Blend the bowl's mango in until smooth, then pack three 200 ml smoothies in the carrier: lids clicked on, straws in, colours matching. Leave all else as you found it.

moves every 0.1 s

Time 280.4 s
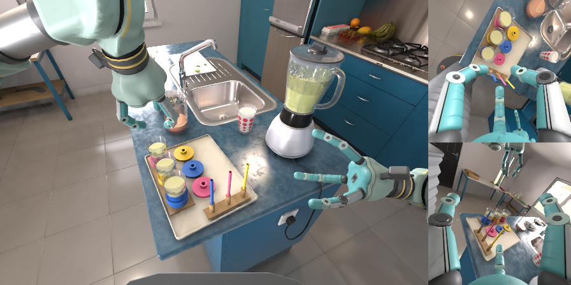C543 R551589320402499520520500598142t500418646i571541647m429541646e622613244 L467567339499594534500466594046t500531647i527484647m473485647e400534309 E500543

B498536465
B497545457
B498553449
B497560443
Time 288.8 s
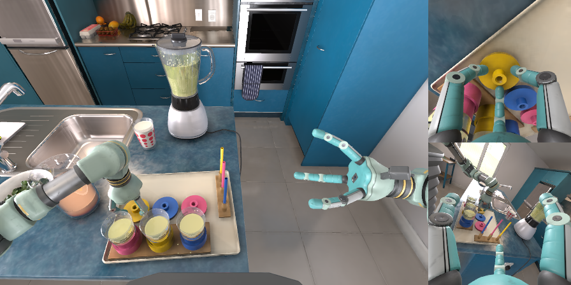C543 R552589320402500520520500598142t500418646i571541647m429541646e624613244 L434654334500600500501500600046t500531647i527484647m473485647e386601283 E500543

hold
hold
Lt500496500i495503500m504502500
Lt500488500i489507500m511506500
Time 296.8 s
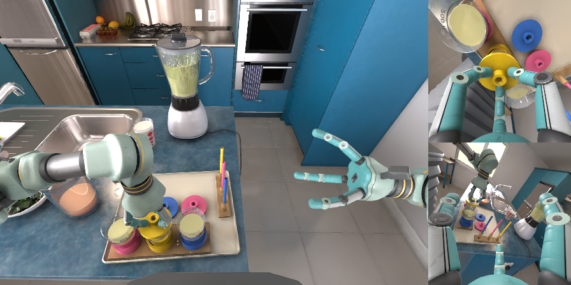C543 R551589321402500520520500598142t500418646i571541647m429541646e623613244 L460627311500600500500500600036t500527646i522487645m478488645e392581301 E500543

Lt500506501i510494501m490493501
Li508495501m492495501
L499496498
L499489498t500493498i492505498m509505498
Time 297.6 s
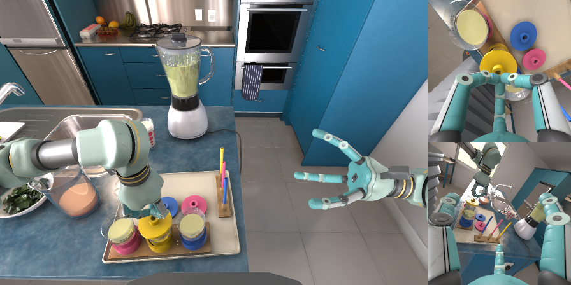C543 R552589320402500520520500598142t500418646i571541647m429541646e624613244 L460618313500600501500499600001t500511638i507497636m493497636e392573303 E500543

L495482554e508494507
L494497564
L494521557
L495545541t500500499
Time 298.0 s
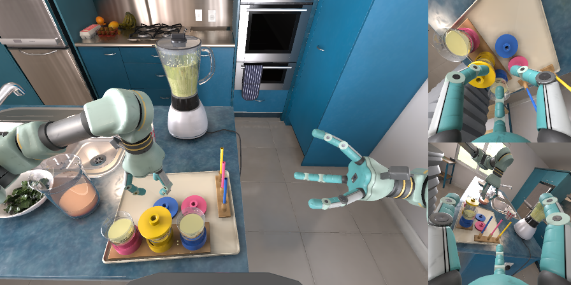C543 R552589321402500520520500598142t500418646i571541647m429541646e623613244 L459615328500600500500500600044t500530647i526485646m474485646e395573306 E500543

L497564522t500501500
L498574509e512567481
L498567501e511561479
L499553498
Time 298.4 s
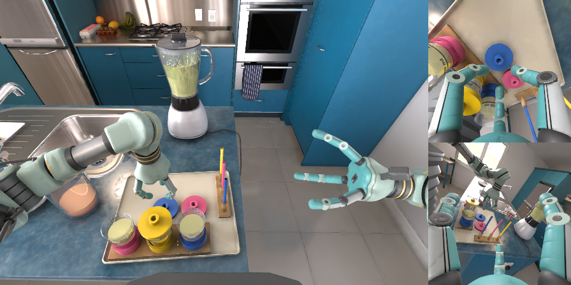C543 R551589320402500520520500598142t500418646i571541647m429541646e623613244 L458636336500600500500500600046t500531646i527485646m474485646e398590301 E500543

L498533498
hold
hold
L500502499
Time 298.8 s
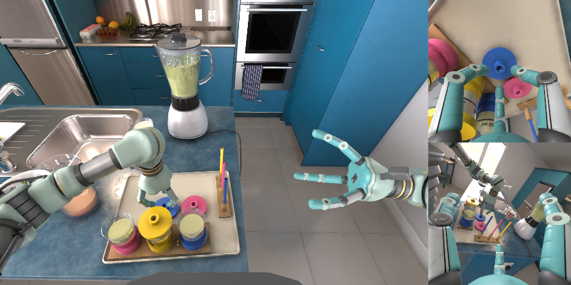C543 R552589320402500520520500598142t500418646i571541647m429541646e623613244 L458644336500600500500500600046t500532647i527485646m474485646e399597298 E500543

hold
hold
L499505499
L499511498
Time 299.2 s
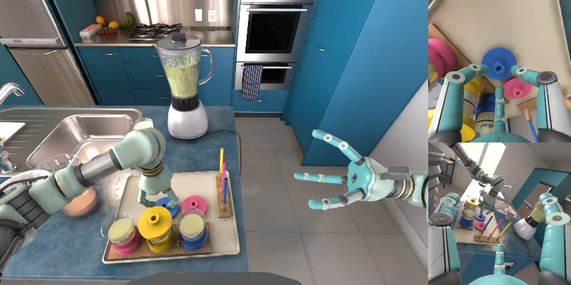C543 R551589320402500520520500598142t500418646i571541647m429541646e623613244 L458645336500600500500500600046t500532647i527485646m474485646e400598298 E500543

L499520498
L499525498499500500500
L499523499
L499518499
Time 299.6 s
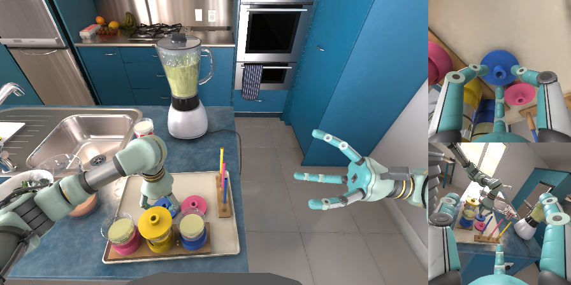C543 R551589320402500520520500598142t500418646i571541647m429541646e623613244 L458651336500600499500501600046t500532647i527485646m474485646e401603296 E500543

L499510499
hold
hold
hold
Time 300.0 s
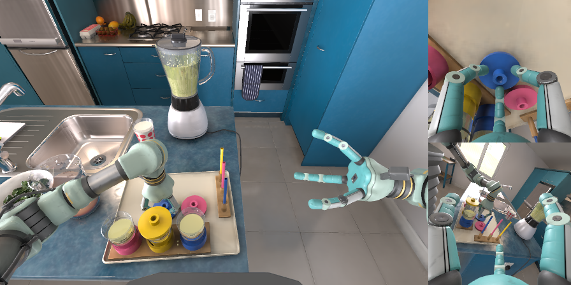C543 R551589320402500520520500598142t500418646i571541647m429541646e623613244 L458654336500600499500501600046t500532647i527485646m474485646e401604295 E500543

hold
Lt500492500i493504500m506503500
Lt500488500i490505500m510505500
Lt500488500i489506500m510505500
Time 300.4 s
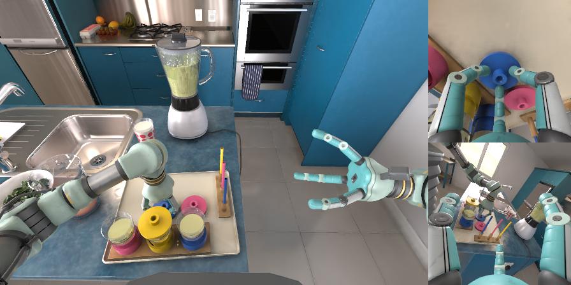C543 R551589320402500520520500598142t500418646i571541647m429541646e623613244 L458654336500600499500501600035t500525647i522487647m478487646e401604295 E500543

Lt500489500i490506500m510506500
Lt500496499i495503498m504503499
Lt500489494i485508491m514508492
Lt500480488i474515482m525514483
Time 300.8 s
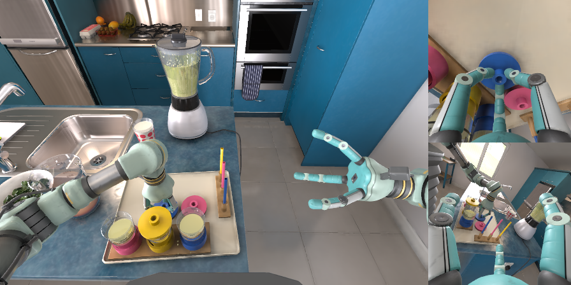C543 R551589320402500520520500598142t500418646i571541647m429541646e623613244 L458654336500600499500501600020t500518646i516491646m484491646e401604295 E500543

Lt500475485i470517477m530517477
L500495499m529516479
L500489499t500477487
L500477499m528515480
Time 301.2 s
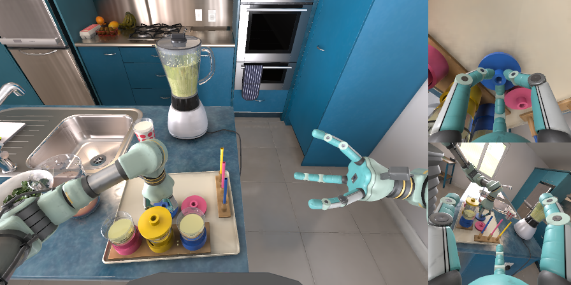C543 R551589320402500520520500598142t500418646i571541647m429541646e623613244 L458653336500600499500501600018t500516645i515491646m485492645e401604295 E500543

L499462499t500478487i471518478e495477513
L499449499
L499440499
L499436499m529514480
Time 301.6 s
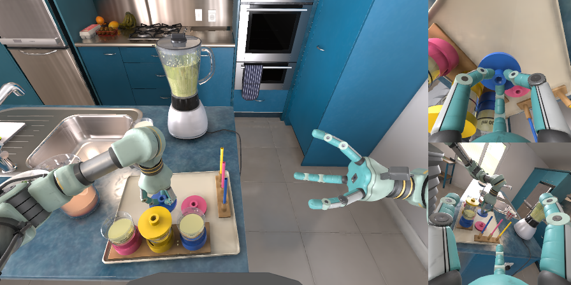C543 R551589320402500520520500598142t500418646i571541647m429541646e623613244 L458641336500600500500500600018t500516645i515491646m485492645e399595299 E500543

L499434499
L504439493
L514448484
L529463471
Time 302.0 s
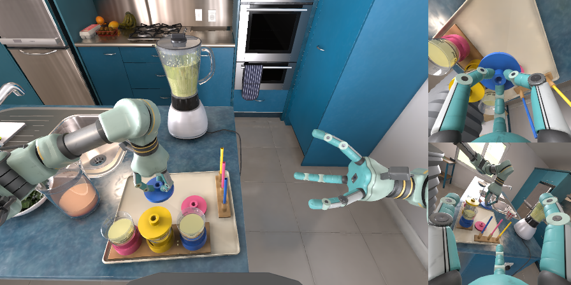C543 R552589320402500520520500598142t500418646i571541647m429541646e623613244 L459622335500600500500500600018t500516645i515491646m485492645e397579305 E500543

L545477457e526479521
L556489447
L561496442
L552503450
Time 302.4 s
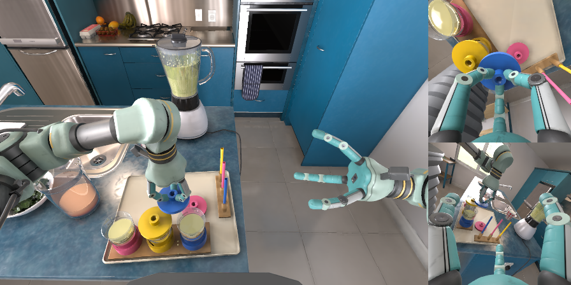C543 R552589320402500520520500598142t500418646i571541647m429541646e623613244 L474617321500600500500500600018t500516645i515491646m485492645e406573312 E500543

L535510465
L517513481
L506511491
hold
